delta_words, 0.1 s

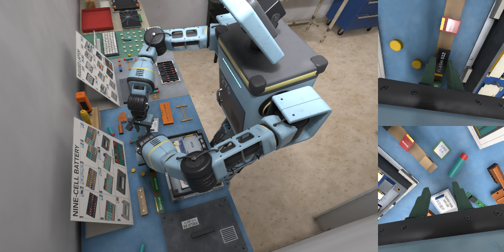R -190 899 621, -1 100 1, -98 -1 20, 44. L -137 960 454, 0 100 0, 96 0 29, 21. Base. Camera 988, 4 81 59, 100 -5 0

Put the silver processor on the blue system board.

R left 15 down 9 near 30 ccw 17 open 8 L right 14 up 31 tipaway 0 close 21 B500500500
